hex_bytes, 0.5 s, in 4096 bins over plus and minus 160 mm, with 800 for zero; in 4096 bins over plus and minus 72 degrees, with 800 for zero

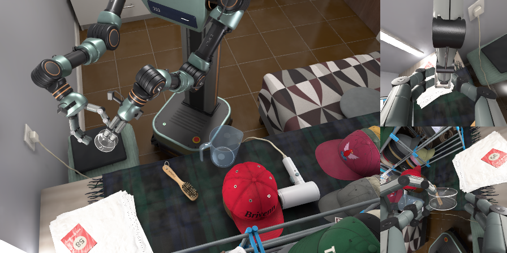R -324 826 557, 57 68 -47, -82 50 -27, 82, tips 0 -50 145, 12 49 147, -12 49 147. L -280 833 550, -62 68 -38, 7 54 84, 24, tips 0 20 144, 12 -22 146, -12 -22 146. Camera 1828, -2 82 57, 100 2 0

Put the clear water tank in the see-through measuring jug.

80080067080080080058A8008008008008008008008008005368565F07A97B573DEC3800800800800800800800800800
